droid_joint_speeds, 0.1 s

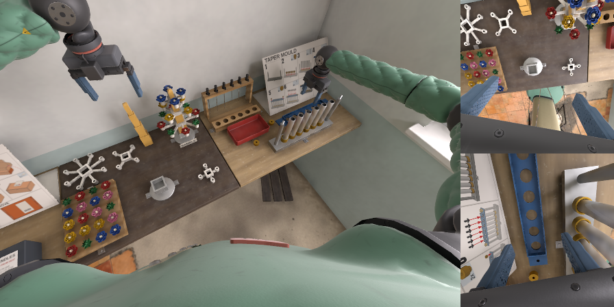R joints 59 54 -73 80 74 -78 87, 838 -490 147, 0 0 -100, -88 -47 0, 70. L joints 74 60 -68 130 -91 101 -111, 588 251 465, 0 0 -100, 0 -100 0, 110. Torso joints 946. Base. Camera 133 -9 840, 52 -6 -85, -12 -99 0

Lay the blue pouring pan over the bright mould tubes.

[-0.15, -0.22, 0.03, -0.56, -0.04, 0.23, -0.01, 0.37, 0.00, 0.00, 0.00, 0.00, 0.00, 0.00, 0.00, 0.00, 0.001, 0.000, 0.000, 0.00]
